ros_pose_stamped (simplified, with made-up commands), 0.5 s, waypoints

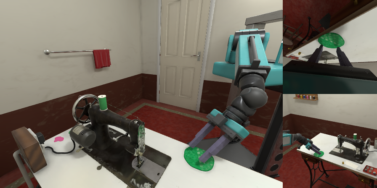R 543 371 793, 66 0 -75, 0 100 0, 60. Camera 804 709 1168, -14 -93 -34, -99 16 -3
pose: {position: {x: 0.5434, y: 0.3705, z: 0.7932}, orientation: {x: -0.001, y: 0.936, z: -0.002, w: 0.351}}
gripper: {position: 0.0597}

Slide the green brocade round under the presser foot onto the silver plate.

pose: {position: {x: 0.5414, y: 0.3716, z: 0.7769}, orientation: {x: 0.000, y: 0.920, z: -0.001, w: 0.392}}
